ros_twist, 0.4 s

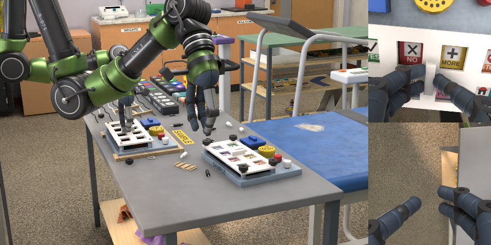R 378 -547 1074, 0 0 -100, -4 100 0, 20, tips 0 -19 145, 12 18 147, -12 18 147. L 355 148 865, 0 3 -100, 0 -100 -3, 6, tips 0 12 144, 12 -12 146, -12 -11 146. Base. Camera 48 -1457 1387, 29 91 -30, 95 -31 -3

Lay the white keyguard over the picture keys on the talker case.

right_twist: {linear: {x: 0.000, y: 0.000, z: 0.000}, angular: {x: 0.00, y: 0.00, z: 0.00}}
right_gripper: {position: 0.020}
right_thumb: {thumb_x: 0.000, thumb_y: 0.000, thumb_z: 0.000}
right_index: {index_x: 0.000, index_y: 0.000, index_z: 0.000}
right_middle: {middle_x: 0.000, middle_y: 0.000, middle_z: 0.000}
left_twist: {linear: {x: -0.002, y: -0.001, z: -0.007}, angular: {x: 0.00, y: 0.00, z: 0.00}}
left_gripper: {position: 0.000}
left_thumb: {thumb_x: 0.000, thumb_y: 0.045, thumb_z: 0.018}
left_index: {index_x: 0.000, index_y: -0.037, index_z: 0.017}
left_middle: {middle_x: 0.000, middle_y: -0.036, middle_z: 0.017}
cmd_vel: {linear: {x: 0.000, y: 0.000}, angular: {z: 0.000}}
